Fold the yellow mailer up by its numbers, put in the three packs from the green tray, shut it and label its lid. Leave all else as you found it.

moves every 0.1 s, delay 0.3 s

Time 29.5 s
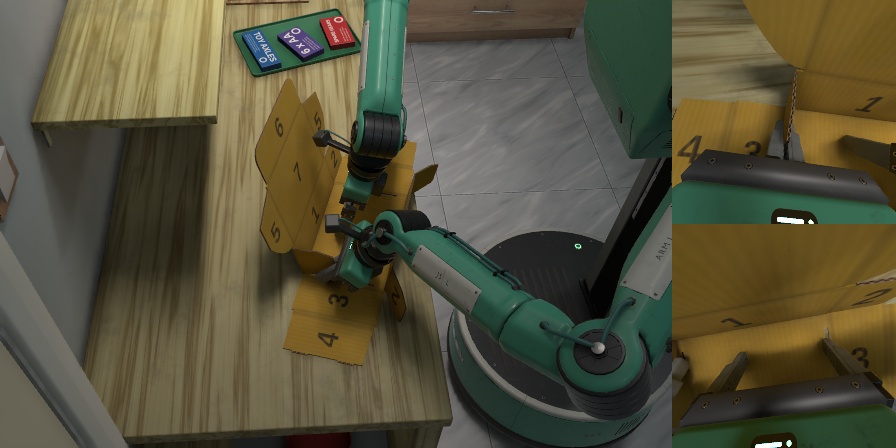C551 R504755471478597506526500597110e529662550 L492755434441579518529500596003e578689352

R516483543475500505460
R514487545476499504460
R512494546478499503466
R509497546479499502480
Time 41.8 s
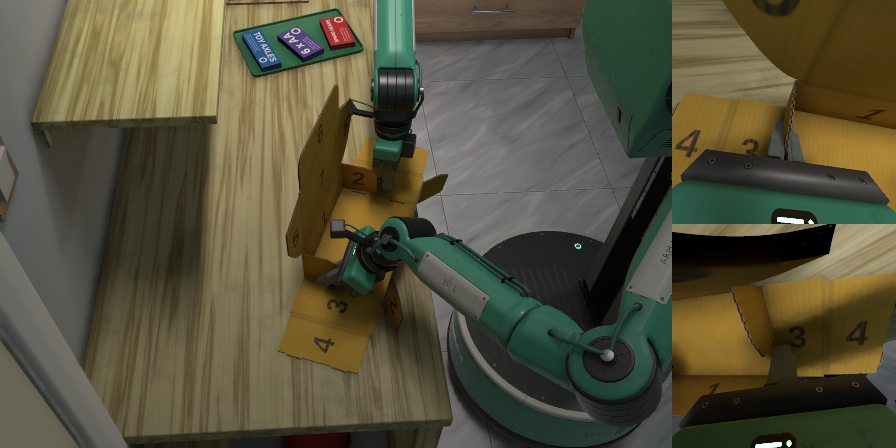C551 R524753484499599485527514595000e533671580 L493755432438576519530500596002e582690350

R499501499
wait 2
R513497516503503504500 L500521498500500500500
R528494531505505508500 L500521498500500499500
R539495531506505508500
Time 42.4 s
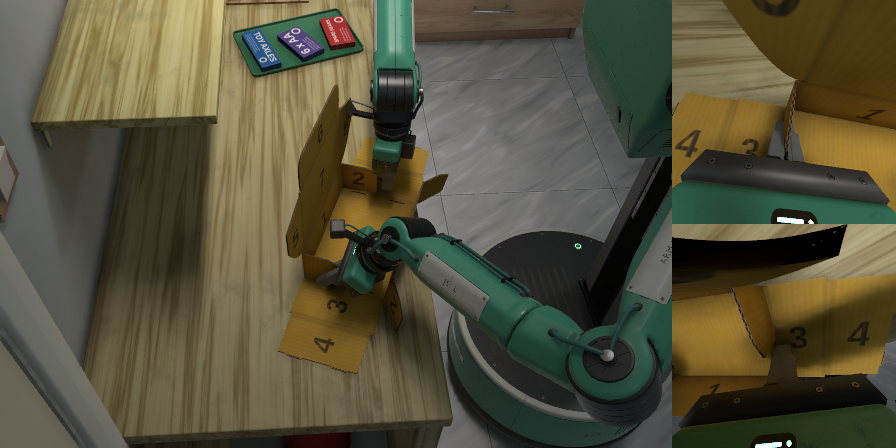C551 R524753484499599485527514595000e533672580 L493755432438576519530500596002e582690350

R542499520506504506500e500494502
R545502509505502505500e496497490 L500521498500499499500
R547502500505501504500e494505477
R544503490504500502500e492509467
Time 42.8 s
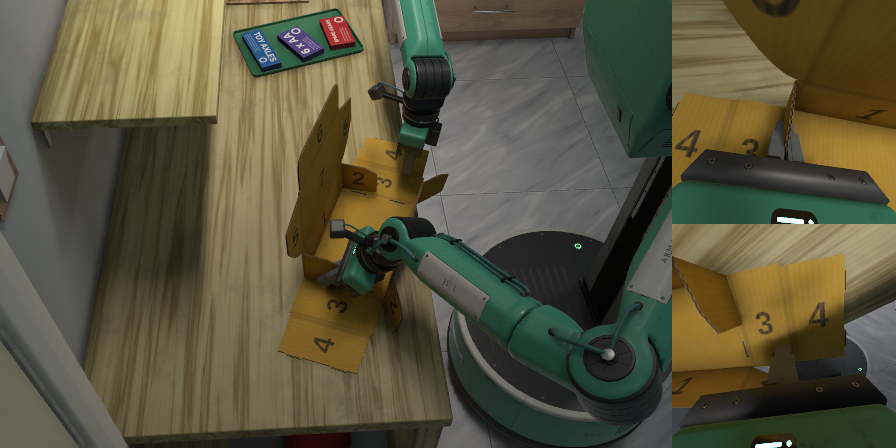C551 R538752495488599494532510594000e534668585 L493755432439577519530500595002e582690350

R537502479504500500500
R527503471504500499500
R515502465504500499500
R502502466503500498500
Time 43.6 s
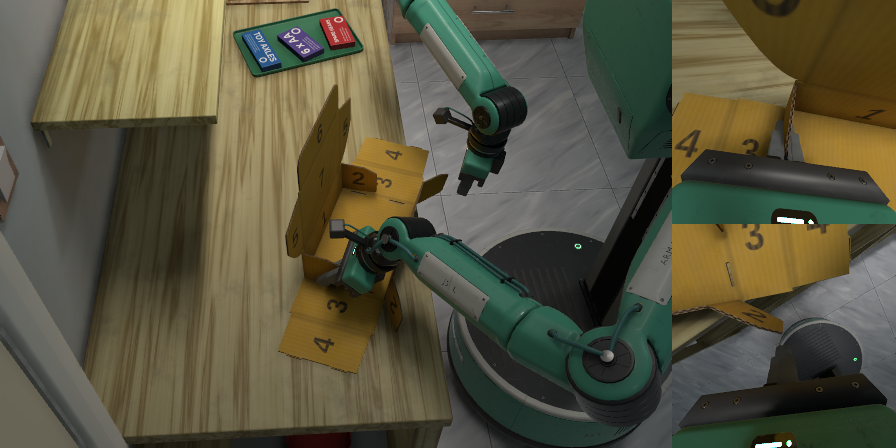C551 R559753478486599504533501594000e529673556 L493755432439577519530500595002e581690350

R478501517496500489500
R477500523494500494500
R474500522492500499500
R470501516492500501500
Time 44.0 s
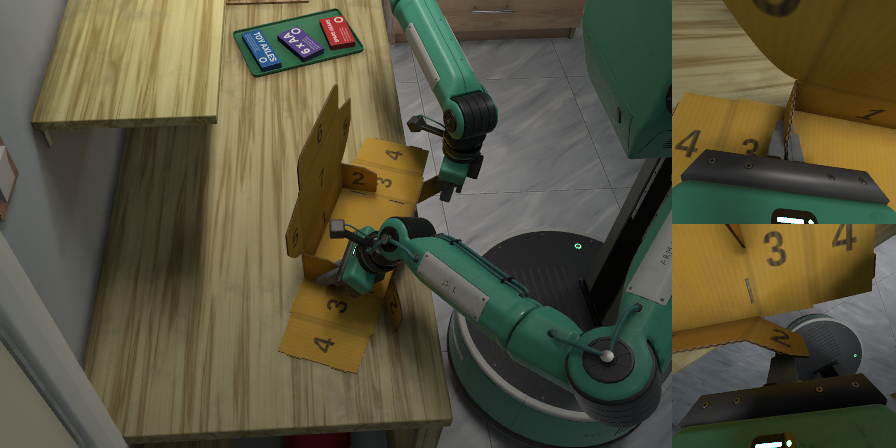C551 R549754479497600501533500595000e530674565 L493755432439577519530500595002e581690350

R466501508493500500500
R466501498494499498500
R469500489495499498500
R474500479497500498500
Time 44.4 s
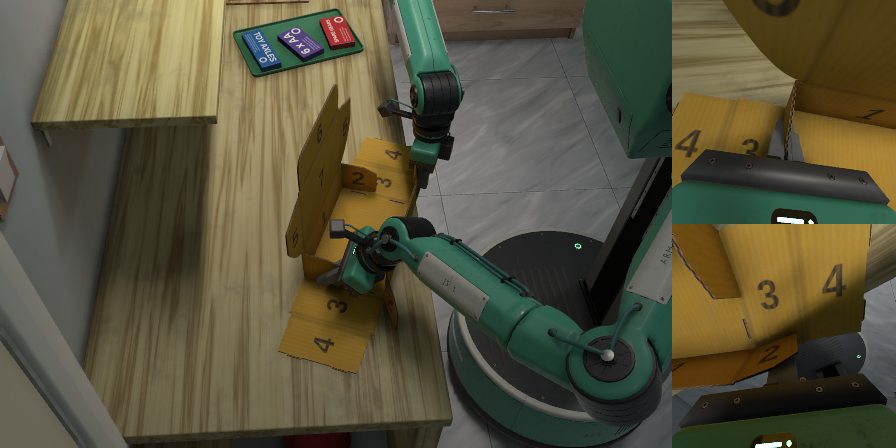C551 R537754486498599490532510594000e533674580 L493755432439577519529500596002e582690350

R480501471498500497500
R489501467
R498501466500500499500
R509500467
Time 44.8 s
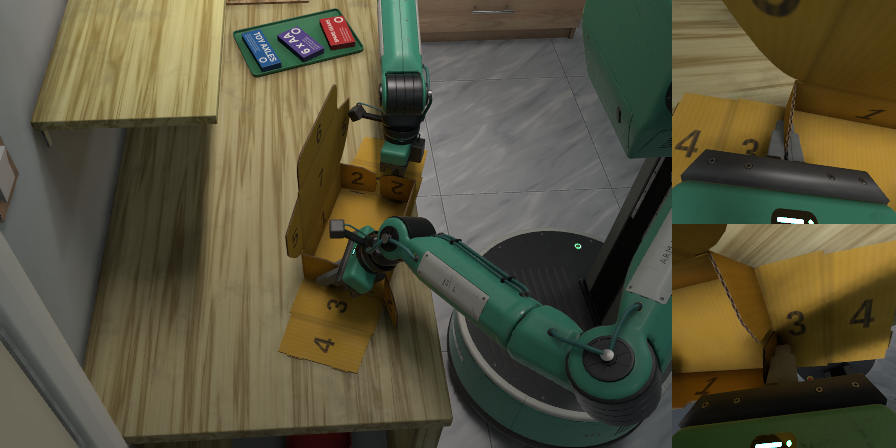C551 R526754479502599484532514594000e532676576 L493755431439577519529500596002e581690350

R514500472
R505500490
R492500509500500501500
R488500521e501493517
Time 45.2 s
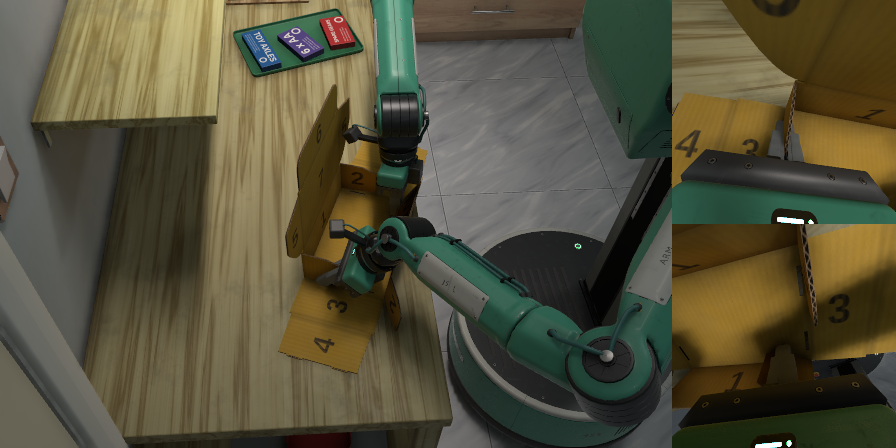C551 R528754467503599485532514594000e531677567 L493755431439577519529500596002e581690350

R490501523e502493521
R495500523e503496521
R499501523e504499522
R502501519501500501500
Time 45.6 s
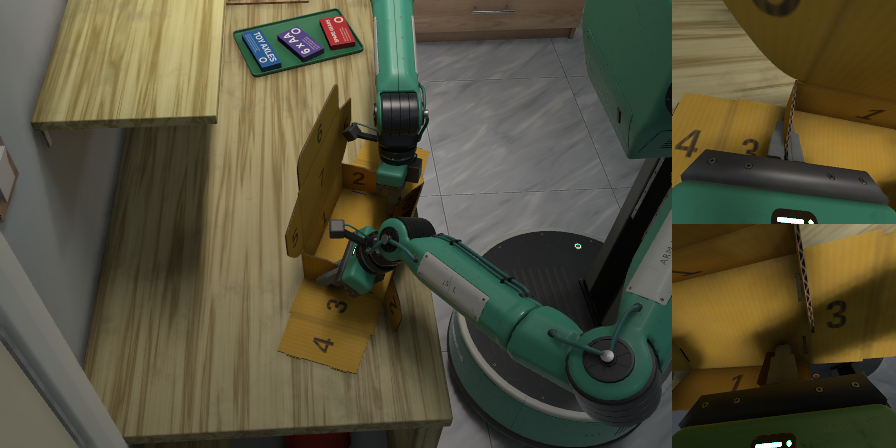C551 R525754472502599484532514594000e531675569 L493755432439577520530500595002e582690350

R504500513501500502500
R505500510501500502500
R504500509501501502500
hold
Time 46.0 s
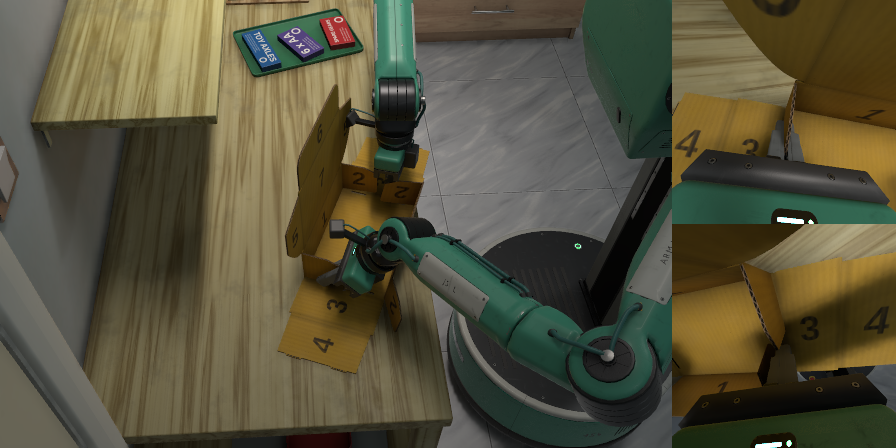C551 R526754479501599485532514594000e532675576 L493755432439577519530500595002e582690350

R501500502
hold
hold
hold
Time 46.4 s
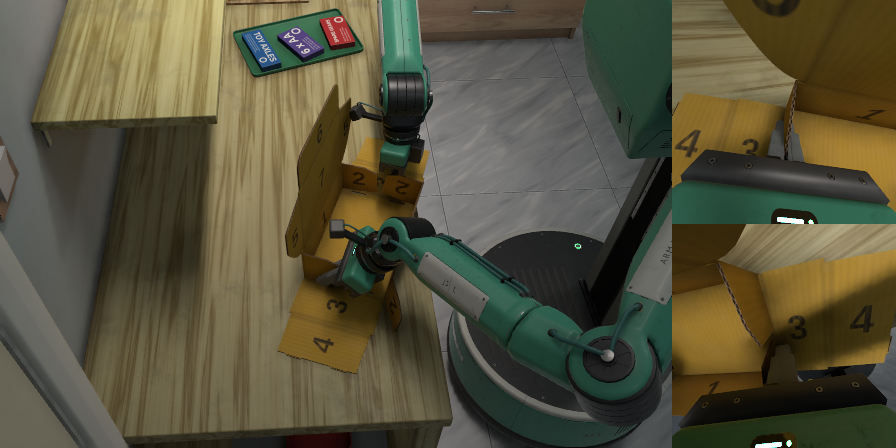C551 R527754482499599486532514594000e533674579 L493755432439577519530500595002e581690350

R502494521502500501512
R504488542504500501527
R503488551504501501500
R502496549503501501527
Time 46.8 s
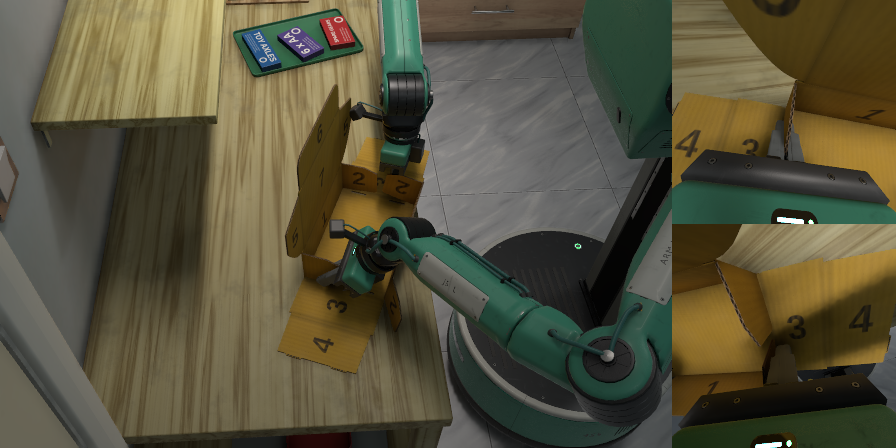C551 R528753485498599487532513594002e533673581 L493755432439577519530500595002e581690350

R499506548
R497514545500500500500
R497515528
R498512509e504503507
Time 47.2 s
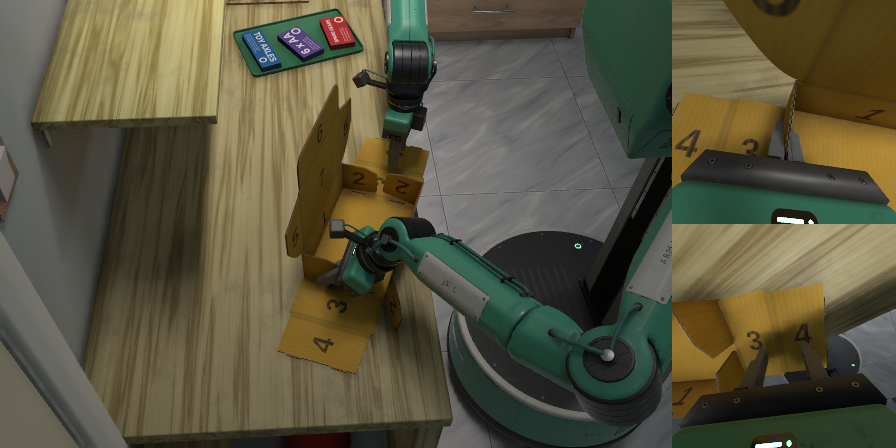C551 R529750504496600491533510594050e538669595 L493755432439577519530500595002e582690350

R499509499e499502499
R499507497500500500500e498503495
R498504492e496502493
R496501487
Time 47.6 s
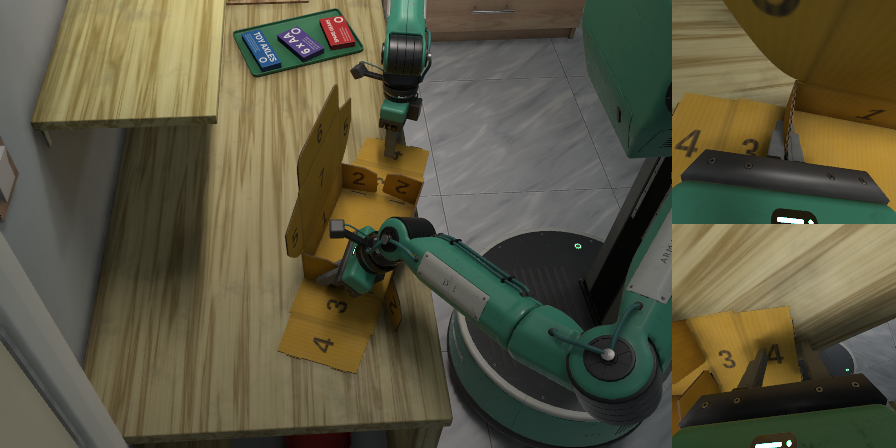C551 R528756514496599490533510594050e544671605 L493755432439577519530500595002e582690350

R495492485
R496481490
R495473487
R494473482
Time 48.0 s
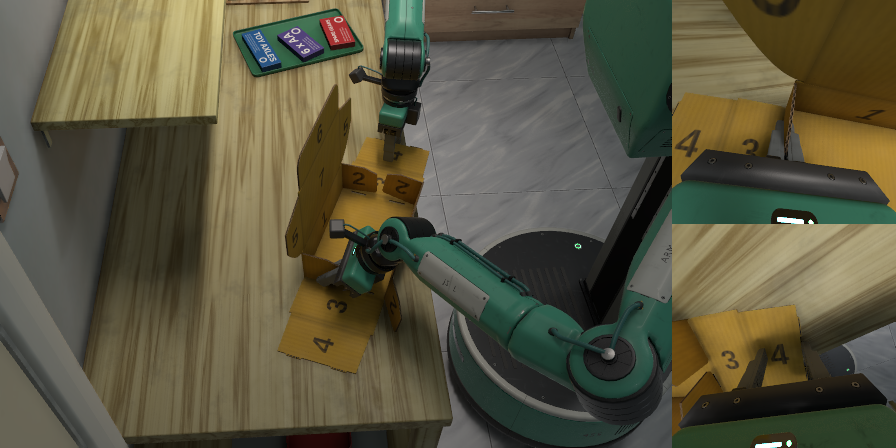C551 R528756511497600491533509594052e542671603 L492755431439577519530500595002e582690350

R493477478
R491481474
R490487471
R489493469
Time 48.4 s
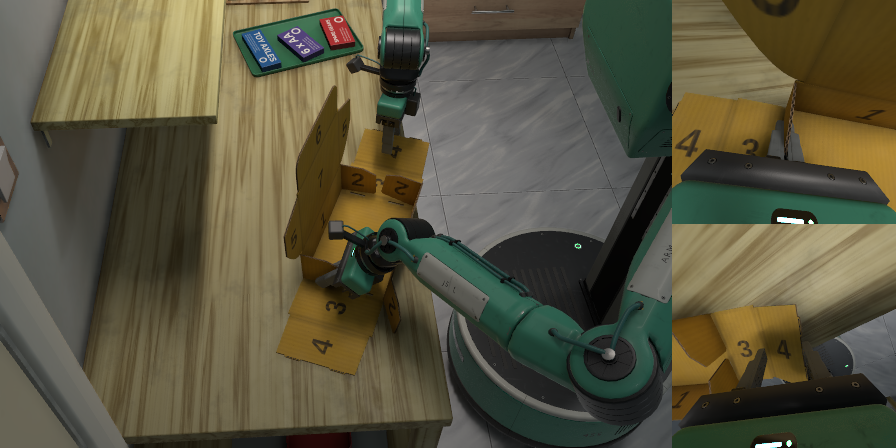C551 R526744507497600492533509594052e540665599 L492755431438576519530500596002e582690350

R489500469
R490505473
R497506492e498502494
R503506512
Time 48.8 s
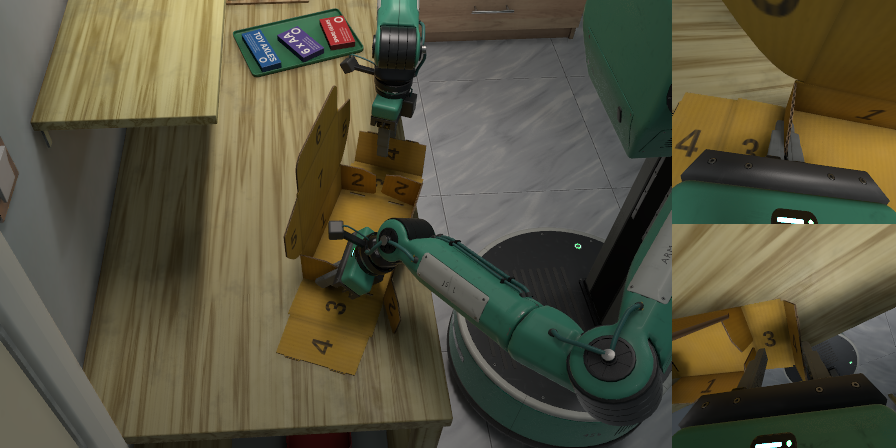C551 R523738497497600492533509594051e537663592 L492755431438576519530500596002e581690350

R507506524
R508508526
R508510525
R508508524499500500482
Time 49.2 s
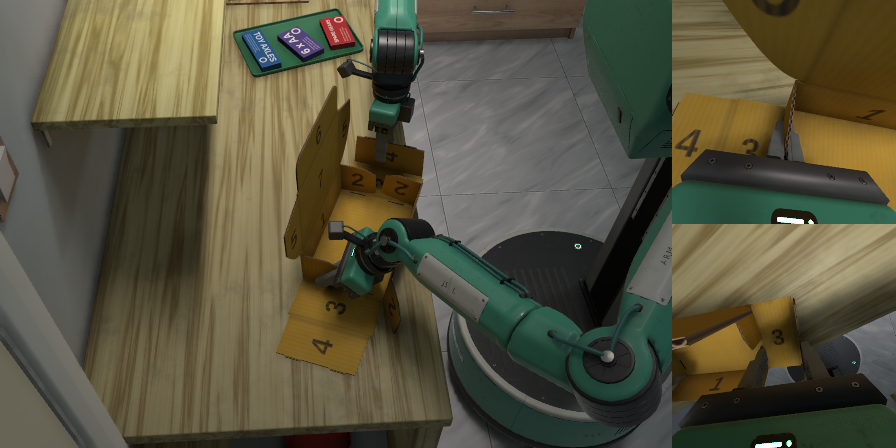C551 R523738498497600491533510594051e536663592 L492755431438576519530500596002e581690350

R506498521500500501500
R504489519501500503467
R502492522503501506500
R500502526504501508489
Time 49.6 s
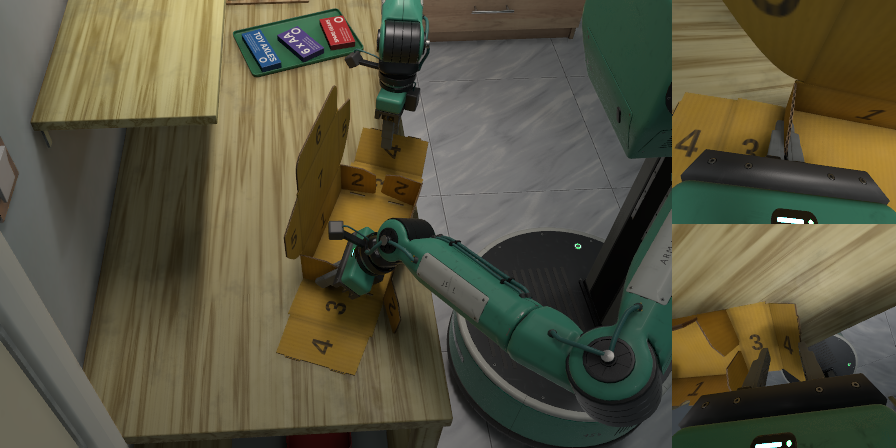C551 R526741508496599490533511594033e541664602 L492755431438576519529500596002e582690350

R500510523503501508500e509499514
R500516516501501506500
R500526508498500504500
R500534502496500502500
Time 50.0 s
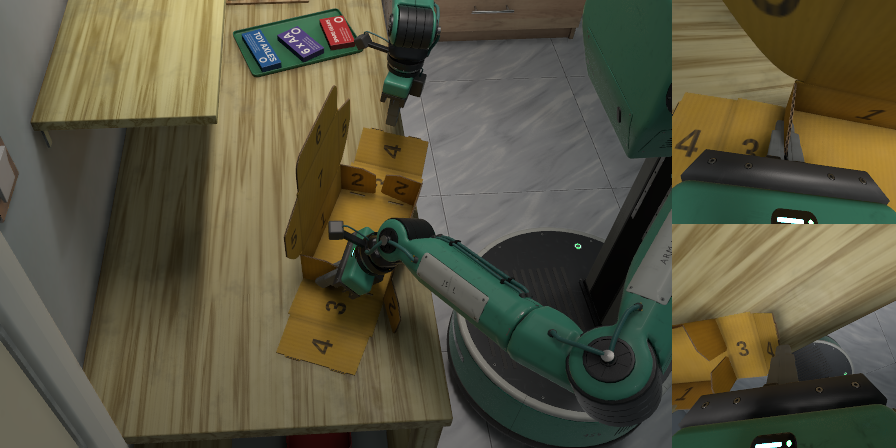C551 R527740517486599494533510594000e546662609 L492755431438576519529500596002e582690350

R500526500496500501500
R500512499
hold
hold
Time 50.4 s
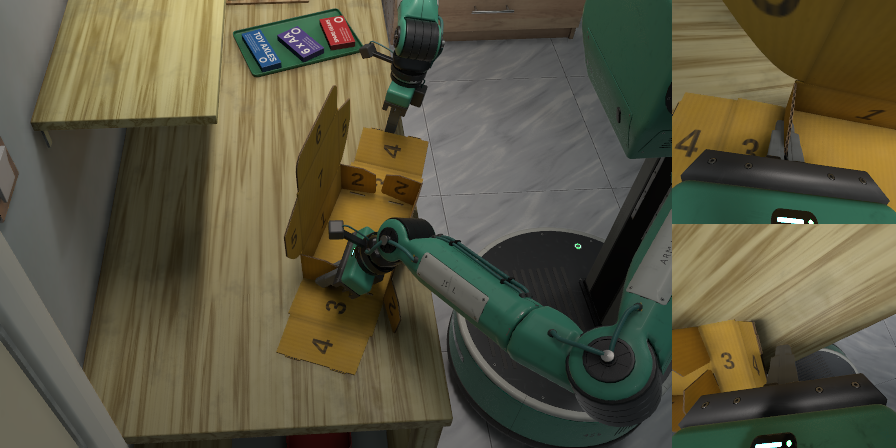C551 R527752520482598491533515593000e548668612 L492755431438576519529500596002e582690350

hold
R494501486497500501500
R488501472495500502500
R486499464496500501500e483502473
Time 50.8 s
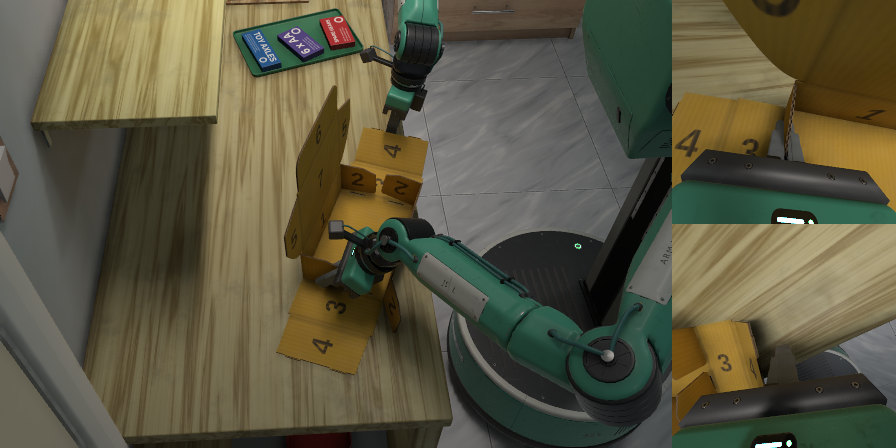C551 R527752520481598490532516593000e548669612 L492755431438576519530500596002e582690350

R488495465498500501510
R491485474496500502508
R494477484493500502513
R494473485491500503500
